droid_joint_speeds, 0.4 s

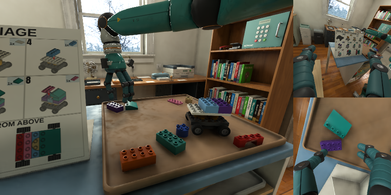R joints 85 55 -71 60 -86 94 19, 566 -320 944, -11 0 -99, -99 -6 11, 75, tips 0 -46 145, 12 46 147, -12 47 147. L joints 19 63 43 88 -59 88 -121, 421 456 1199, 58 -79 -19, -76 -61 22, 126, tips 0 75 145, 12 -74 147, -12 -74 147. Torso joints 480. Base. Head -45 17. Camera 174 -66 1081, 67 -68 -29, -71 -70 0

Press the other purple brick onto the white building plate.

[-0.03, 0.03, 0.02, 0.10, -0.12, -0.26, 0.06, 0.39, 0.000, -0.003, 0.000, 0.000, 0.000, 0.000, 0.000, 0.000, 0.000, 0.00, 0.00, 0.00, 0.00, 0.00, 0.00, 0.00, 0.00, 0.000, 0.000, 0.000, 0.000, 0.000, 0.000, 0.000, 0.000, 0.000, 0.000, 0.000, 0.000, 0.000, 0.00, 0.00]
